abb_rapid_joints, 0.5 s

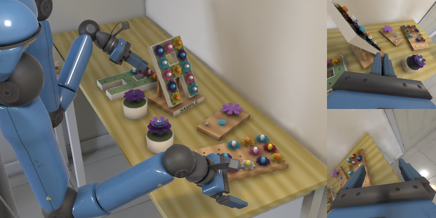R joints 9 0 122 18 -76 -170, 568 -229 129, 74 18 -65, -11 -92 -38, 94. L joints 51 -10 143 47 -99 139, 402 352 196, 78 -19 -59, -23 -97 1, 9. Torso joints 685. Base. Camera 252 -1011 922, 13 82 -55, 98 -17 -2
T_ROB_R: MoveAbsJ [9.5,0.4,121.8,17.9,-76.0,-170.0], vmax, fine, tool0;
T_ROB_R: g_MoveTo 94.0;
T_ROB_L: MoveAbsJ [50.7,-9.5,143.2,47.3,-99.0,139.4], vmax, fine, tool0;
T_ROB_L: g_MoveTo 8.9;
Set_torso [685.2];
Set_base [0.0,0.0,0.0];

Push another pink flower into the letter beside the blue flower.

T_ROB_R: MoveAbsJ [9.4,0.4,121.8,17.9,-76.0,-170.0], vmax, fine, tool0;
T_ROB_L: MoveAbsJ [65.5,-7.3,138.0,43.0,-93.8,140.1], vmax, fine, tool0;
T_ROB_L: g_MoveTo 9.1;
Set_base [0.2,0.0,0.0];
